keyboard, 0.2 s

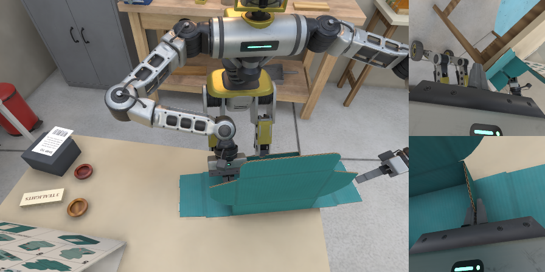R 72 659 334, 10 84 -53, -100 8 -6, 2. L 489 657 381, -71 71 -5, -61 -64 -47, 0. Base. Camera 681, -1 76 65, 100 1 0

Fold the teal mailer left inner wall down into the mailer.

R> l1 x2 L> a22 r1 s1
